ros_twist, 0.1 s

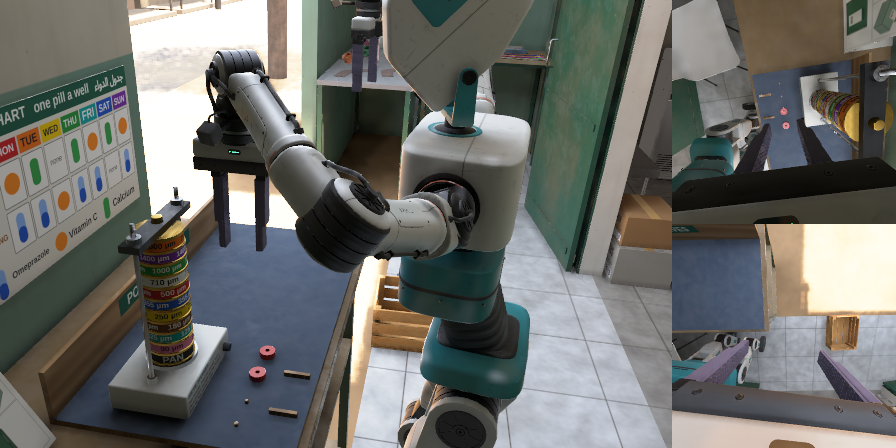R 373 -414 1279, 0 0 -100, 0 -100 0, 128. L 333 356 1178, 0 1 -100, 99 16 0, 48. Base. Camera -65 1078 1596, 29 -86 -43, -94 -33 3

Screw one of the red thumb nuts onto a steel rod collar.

right_twist: {linear: {x: 0.000, y: 0.000, z: 0.000}, angular: {x: 0.00, y: 0.00, z: 0.00}}
right_gripper: {position: 0.128}
left_twist: {linear: {x: 0.002, y: -0.050, z: -0.217}, angular: {x: 0.00, y: 0.00, z: 0.00}}
left_gripper: {position: 0.048}
cmd_vel: {linear: {x: 0.000, y: 0.000}, angular: {z: 0.00}}
